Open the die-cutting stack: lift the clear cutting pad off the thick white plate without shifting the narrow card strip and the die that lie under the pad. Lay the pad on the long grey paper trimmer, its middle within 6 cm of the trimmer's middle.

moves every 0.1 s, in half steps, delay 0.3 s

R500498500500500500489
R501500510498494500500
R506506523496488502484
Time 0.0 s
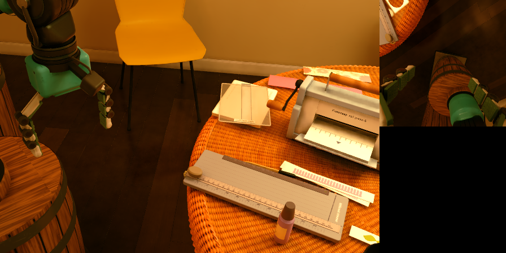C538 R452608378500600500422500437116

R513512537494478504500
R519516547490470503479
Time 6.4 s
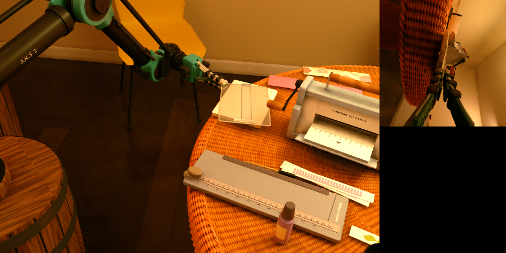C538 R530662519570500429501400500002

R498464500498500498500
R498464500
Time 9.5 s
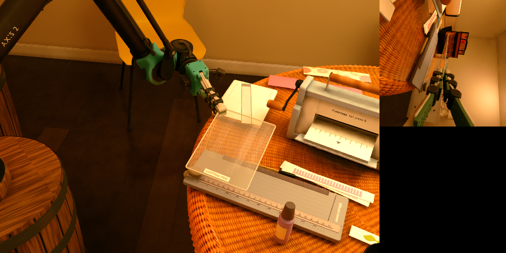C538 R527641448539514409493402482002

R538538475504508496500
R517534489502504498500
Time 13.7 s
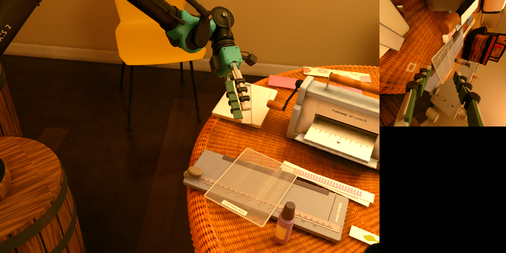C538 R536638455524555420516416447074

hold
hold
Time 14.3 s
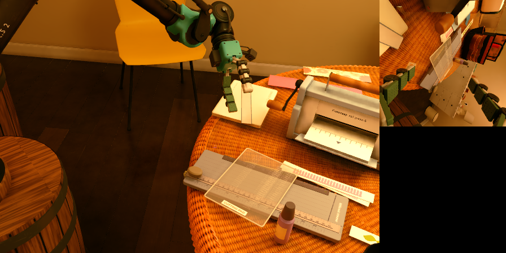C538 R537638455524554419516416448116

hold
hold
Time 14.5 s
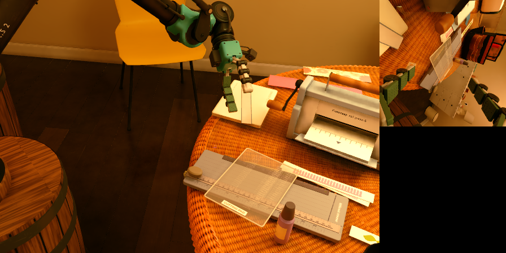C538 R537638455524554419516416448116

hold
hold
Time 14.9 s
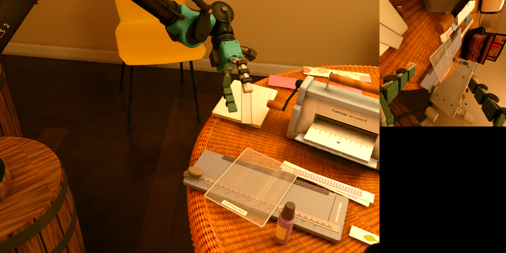C538 R537638455524554419516416448116

done
